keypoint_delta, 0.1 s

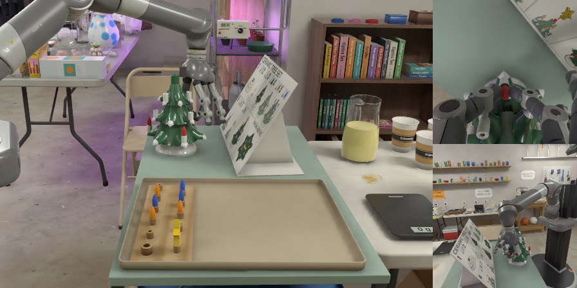R -64 456 1473, -4 99 -11, 73 -5 -68, 8, tips 0 -17 176, 30 98 175, 0 14 178, -30 94 176. Base. Camera 555, 1 36 93, 100 -2 0

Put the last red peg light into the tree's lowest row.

R500503500506500495494501506t500507497i500500500m500489496r500500500 B500500500
